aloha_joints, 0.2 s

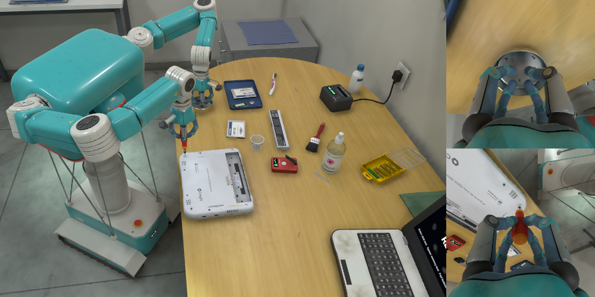R joints 110 35 -73 92 107 -92 -46, 439 -23 884, -2 2 -100, -61 79 3, 17, tips 0 -16 122, 14 0 122, 0 14 122, -16 0 122. L joints 81 87 -70 140 -85 81 16, 332 292 775, 0 0 -100, 58 -82 0, 22, tips 0 18 123, 18 0 123, 0 -18 123, -18 0 123. Torso joints 250. Base. Camera 921 -764 1674, -30 65 -69, 90 44 3
[1.413, 1.524, -1.222, 2.442, -1.481, 1.413, 0.283, 0.17, 0.000, 0.018, 0.123, 0.018, 0.000, 0.123, 0.000, -0.018, 0.123, -0.018, 0.000, 0.123, 1.919, 0.613, -1.270, 1.611, 1.867, -1.606, -0.802, 0.13, 0.000, -0.016, 0.122, 0.014, 0.000, 0.122, 0.000, 0.014, 0.122, -0.016, 0.000, 0.122, 0.250, 0.000, 0.000, 0.000]

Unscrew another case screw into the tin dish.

[1.408, 1.522, -1.225, 2.442, -1.488, 1.409, 0.283, 0.17, 0.000, 0.018, 0.123, 0.018, 0.000, 0.123, 0.000, -0.018, 0.123, -0.018, 0.000, 0.123, 1.949, 0.624, -1.321, 1.625, 1.886, -1.555, -0.326, 0.01, 0.000, 0.014, 0.099, -0.025, 0.007, 0.086, 0.004, -0.026, 0.083, 0.024, 0.007, 0.087, 0.252, 0.000, 0.000, 0.000]
